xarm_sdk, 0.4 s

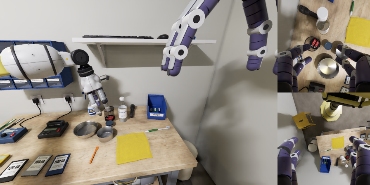R 450 -129 496, 0 0 -100, -19 98 0, 202, tips 29 -117 235, 29 116 235, -29 116 235, -29 -116 235. L 765 368 162, 15 -21 -97, -85 -53 -2, 104, tips 29 65 235, 29 -65 234, -29 -65 234, -29 65 234. Camera 171 15 526, 91 15 -37, 16 -99 0
right.set_servo_cartesian([449.6, -129.3, 496.0, 180.0, 0.0, -168.8])
right.set_gripper_position(850)
right.move_thumb(29.5, -116.6, 234.7)
right.move_index(29.5, 116.4, 234.7)
right.move_middle(-29.5, 116.4, 234.7)
right.move_ring(-29.5, -116.3, 234.7)
left.set_servo_cartesian([765.5, 367.6, 162.2, -179.1, -14.9, -58.4])
left.set_gripper_position(440)
left.move_thumb(29.5, 64.9, 234.7)
left.move_index(29.5, -65.1, 234.4)
left.move_middle(-29.5, -65.1, 234.4)
left.move_ring(-29.5, 64.8, 234.4)

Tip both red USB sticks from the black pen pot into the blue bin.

right.set_servo_cartesian([449.5, -129.4, 496.0, 180.0, 0.0, -168.8])
left.set_servo_cartesian([790.2, 374.5, 151.7, -179.1, -14.9, -62.3])
left.set_gripper_position(390)
left.move_thumb(29.5, 58.4, 234.8)
left.move_index(29.5, -58.9, 234.4)
left.move_middle(-29.5, -58.9, 234.4)
left.move_ring(-29.5, 58.7, 234.4)
